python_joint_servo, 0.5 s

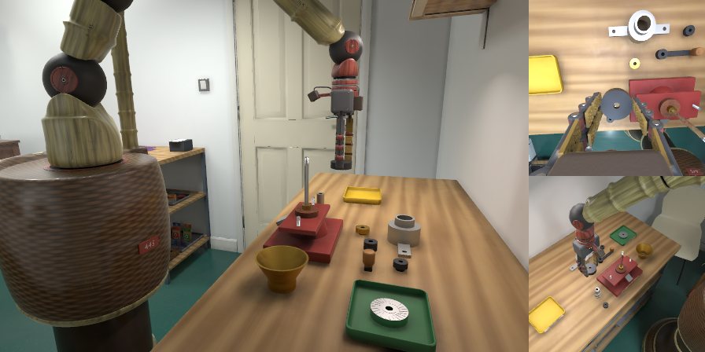R joints -33 25 28 77 0 50 29, 573 346 182, -1 -1 -100, 7 -100 1, 54. Torso joints 263. Base. Camera 755 -520 346, -42 88 -23, 91 42 -3
arm.servo_j([-0.568, 0.432, 0.495, 1.346, -0.007, 0.875, 0.501])
arm.gripper.move(0.054)
torso.move(0.263)
base.move(0.000, 0.000, 0.000)

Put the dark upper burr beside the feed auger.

arm.servo_j([-0.610, 0.653, 0.524, 1.211, -0.001, 0.747, 0.538])
arm.gripper.move(0.046)
